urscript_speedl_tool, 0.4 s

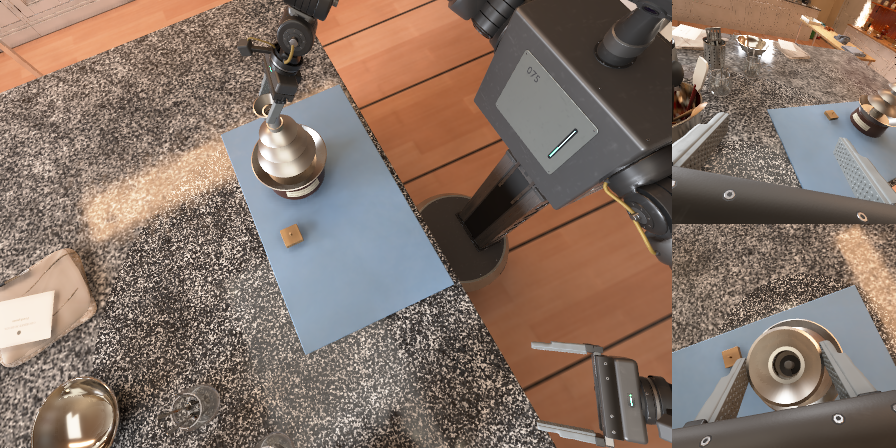R -222 655 535, -51 84 -15, -28 0 96, 73. L 290 626 -75, -92 38 10, 8 -7 99, 110. Camera 1031, -8 94 32, 100 8 0

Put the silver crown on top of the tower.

speedl(in_tool([-0.011, 0.001, 0.018, 0.00, 0.00, 0.00]), a=5) # right
rq_move(110) # right
speedl(in_tool([0.000, 0.000, 0.000, 0.00, 0.00, 0.00]), a=5) # left
rq_move(0) # left
